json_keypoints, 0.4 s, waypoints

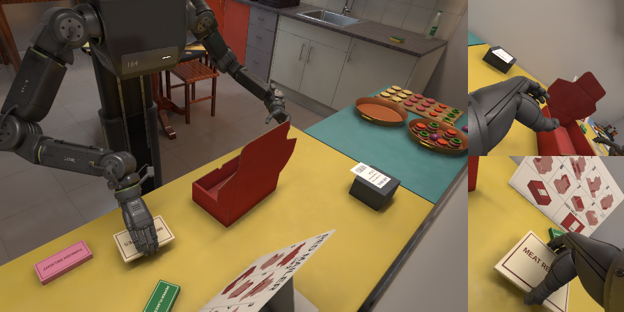R 480 -242 44, 3 -1 -100, 100 -9 3, 81, tips 13 -14 101, 18 89 104, 3 89 105, -11 89 102, -23 84 87. L 405 314 160, 24 -97 -7, -97 -24 1, 39, tips 12 -13 105, 18 -65 105, 4 -66 106, -10 -66 102, -23 -68 92. Base. Camera 979 -444 718, -56 56 -61, 66 75 8
{"right": {"points": [476.1, -241.4, 164.4, 430.1, -237.6, 42.7, 530.3, -246.5, 46.2], "thumb": [13.0, -14.0, 101.2], "index": [17.6, 89.3, 104.0], "middle": [3.4, 89.2, 104.9], "ring": [-10.7, 88.7, 102.2], "little": [-23.5, 84.3, 87.3]}, "left": {"points": [376.5, 430.1, 168.1, 376.4, 306.8, 159.7, 434.1, 321.1, 159.3], "thumb": [12.2, -13.4, 104.8], "index": [17.8, -65.1, 105.2], "middle": [3.5, -65.8, 105.5], "ring": [-10.4, -66.0, 102.3], "little": [-23.4, -67.8, 91.6]}, "base": [0.0, 0.0, 0.000]}

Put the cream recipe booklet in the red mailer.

{"right": {"points": [476.2, -241.0, 178.0, 432.5, -237.4, 56.5, 527.7, -245.8, 59.6], "thumb": [9.9, -6.3, 103.2], "index": [17.5, 77.7, 107.0], "middle": [3.4, 85.1, 105.6], "ring": [-9.8, 83.7, 103.2], "little": [-23.5, 84.2, 87.4]}, "left": {"points": [376.6, 430.0, 168.0, 376.6, 306.6, 159.5, 434.3, 321.0, 159.2], "thumb": [12.3, -13.2, 104.8], "index": [17.8, -65.3, 105.2], "middle": [3.6, -65.5, 105.9], "ring": [-10.4, -66.2, 102.3], "little": [-23.4, -68.0, 91.5]}}
